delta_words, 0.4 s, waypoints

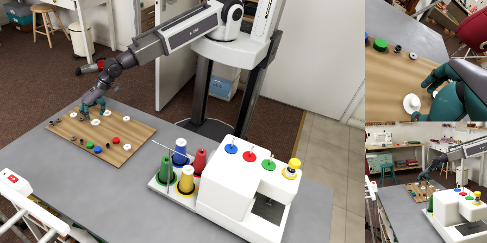R -346 745 885, -1 100 0, -84 -1 -54, 44, tips 15 18 122, 24 77 123, 6 77 123, -8 31 78, -19 32 70. Base. Camera 798, 4 65 76, 100 -6 0

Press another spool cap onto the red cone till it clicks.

R left 1 down 15 near 2 close 9t500505500i500494500m500495500r500500499l500500500 B500500500
